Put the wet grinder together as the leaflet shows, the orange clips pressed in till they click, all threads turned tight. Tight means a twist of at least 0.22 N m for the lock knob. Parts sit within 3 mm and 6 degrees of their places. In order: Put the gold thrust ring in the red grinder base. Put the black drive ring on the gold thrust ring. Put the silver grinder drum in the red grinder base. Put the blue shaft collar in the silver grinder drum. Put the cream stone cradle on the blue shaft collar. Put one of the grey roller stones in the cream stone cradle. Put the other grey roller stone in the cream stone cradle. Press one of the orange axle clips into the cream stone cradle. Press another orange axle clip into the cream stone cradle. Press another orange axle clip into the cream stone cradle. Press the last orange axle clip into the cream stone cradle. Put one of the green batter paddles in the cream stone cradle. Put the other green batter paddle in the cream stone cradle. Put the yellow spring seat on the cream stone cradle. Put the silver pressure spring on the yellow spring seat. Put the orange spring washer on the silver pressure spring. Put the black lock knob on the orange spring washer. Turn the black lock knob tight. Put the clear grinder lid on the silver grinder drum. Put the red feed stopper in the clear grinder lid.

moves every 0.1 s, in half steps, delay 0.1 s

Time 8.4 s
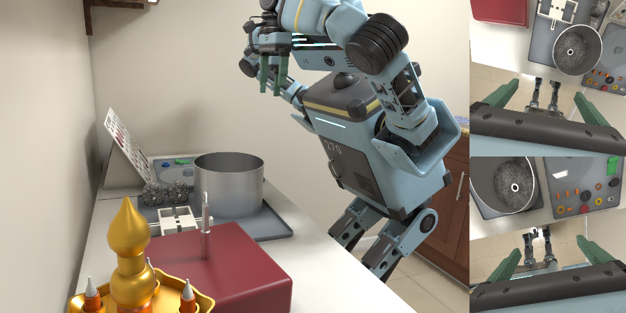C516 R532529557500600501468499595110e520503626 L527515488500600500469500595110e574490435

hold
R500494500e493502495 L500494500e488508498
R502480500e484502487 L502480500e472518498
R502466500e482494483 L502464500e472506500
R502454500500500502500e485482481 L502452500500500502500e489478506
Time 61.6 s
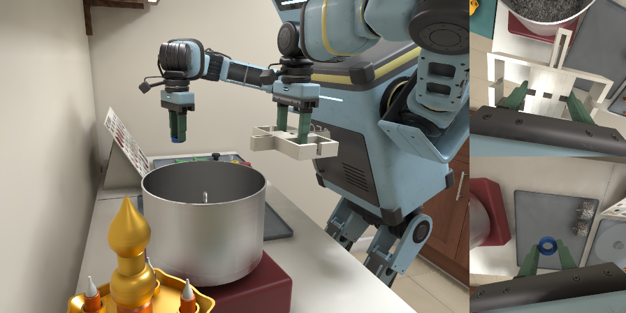C516 R463552475500600500441500581034e477505549 L534544434499600500459499591072e572481368

R521474432498496500500
R513482455498496500500
R508490475
R504494488
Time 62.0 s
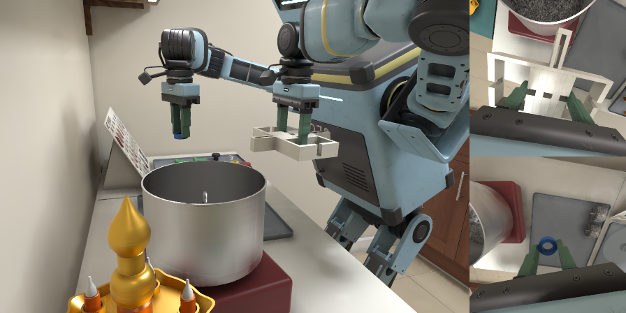C516 R467546459501600500438500578034e479502534 L534544434500600500459499591072e572481368

hold
hold
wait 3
R498502502
hold
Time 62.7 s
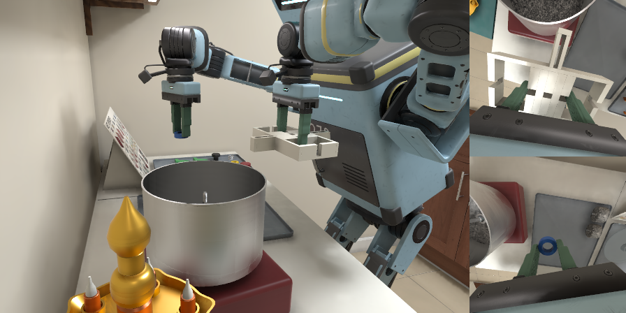C516 R467546458500600500438501578034e479502533 L534544434500600500459499591072e572481368

R500502500
hold
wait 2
B500502500
B500506500
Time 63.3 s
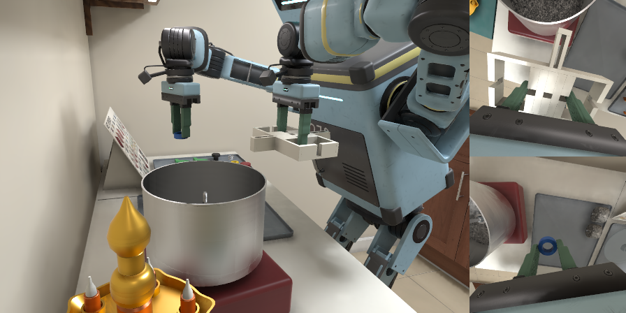C516 R467546458500600500438500578034e479502533 L534544434500600500459499591072e572481368

B501512500
L501498496500498500500 B502517499
B502521499
L500498498 B503524500
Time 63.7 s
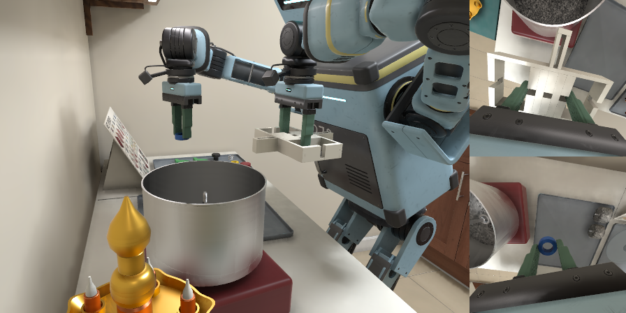C516 R469546452500600500438501578034e482502526 L535544429500600500458500591072e574481361

B503527500
B503530499
B503533499
B504535499
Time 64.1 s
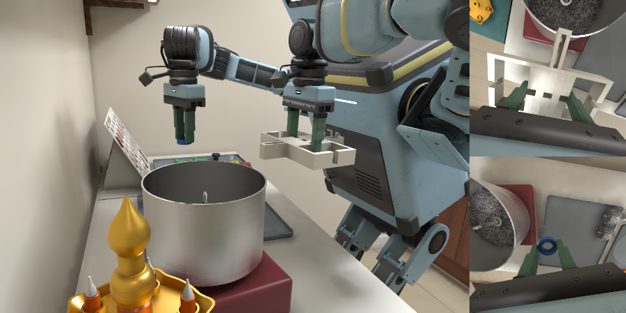C516 R472546442501600500438501579034e484502517 L538544419500600500458500591072e577481352

B504536499
B504537499
B504537499
B504536499
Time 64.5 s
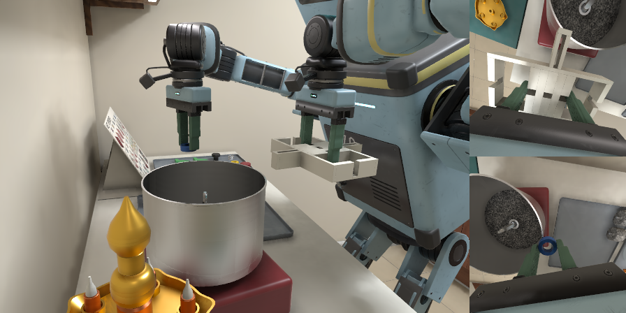C516 R476546427501600500438501579034e489502502 L542544403500600500459500591072e581481337

B503534499
B503532499
B503530499
B503528500
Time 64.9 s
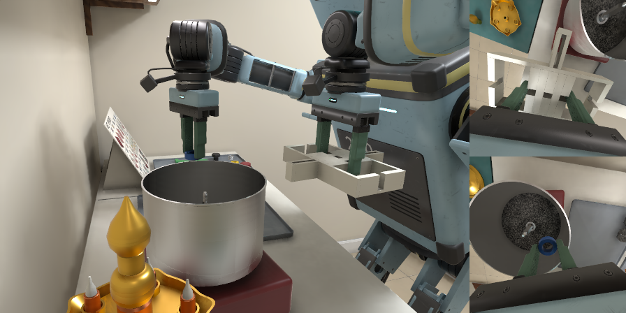C516 R481546413500600500439500579034e494502488 L547544388500600500459500591072e585481322

B503525500
B502520499
B501516499
B501512500
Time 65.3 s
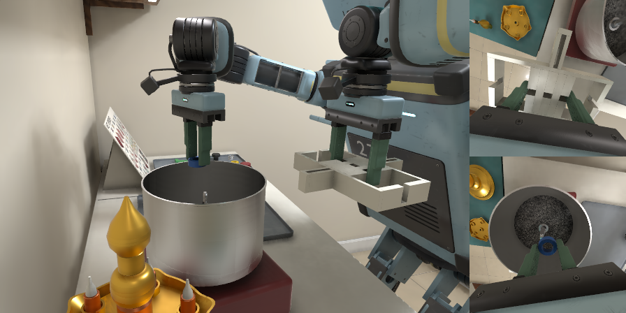C516 R484546402500600500439500579034e497502477 L550544377500600501459499591072e588481311

B501507500
hold
hold
hold
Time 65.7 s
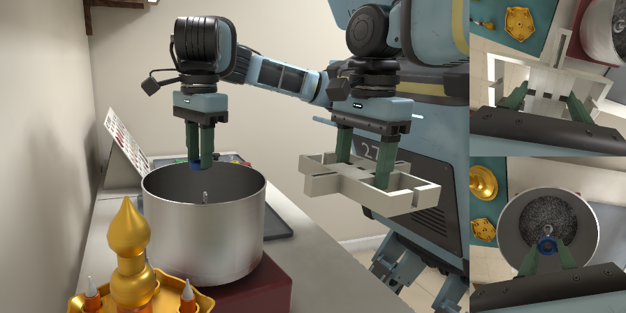C516 R485546399500600500439500579034e498502474 L551544374500600500459499591072e589481308

hold
hold
hold
hold
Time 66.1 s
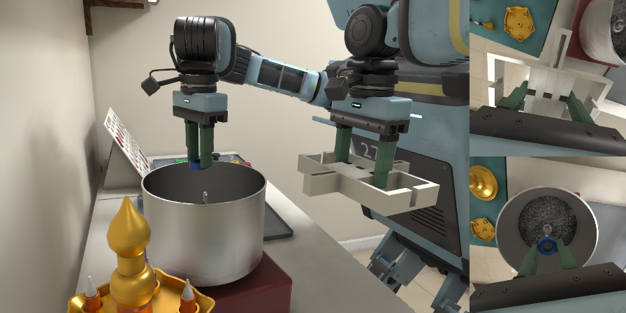C516 R485546399500600500439500579034e498502474 L551544375500600500459500591072e589481308

hold
hold
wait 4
R502510500
R506520501
